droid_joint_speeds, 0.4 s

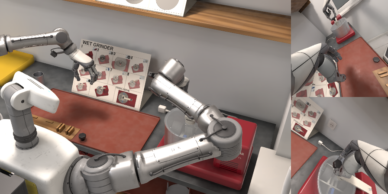R joints 84 73 -68 121 70 -77 68, 651 -238 285, -2 -1 -100, 100 4 -2, 18, tips 14 24 134, 17 70 136, 7 48 68, -11 47 60. L joints 91 71 -80 97 127 -59 -39, 656 229 239, 0 -1 -100, -22 98 -1, 54, tips 13 -16 134, 26 -85 136, 7 -86 136, -11 -44 71. Torso joints 710. Base. Camera -503 -682 1197, 72 37 -59, 46 -89 1

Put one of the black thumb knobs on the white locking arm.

[-0.11, 0.29, 0.00, -0.13, 0.19, 0.36, -0.59, 0.97, 0.000, 0.000, 0.000, 0.000, 0.000, 0.000, 0.000, 0.000, 0.000, 0.000, 0.000, 0.000, 0.00, 0.00, 0.00, 0.00, 0.00, 0.00, 0.00, 0.48, 0.000, 0.000, 0.000, 0.000, 0.000, 0.000, 0.000, 0.000, 0.000, 0.000, 0.000, 0.000, -0.001, 0.000, 0.000, 0.000]
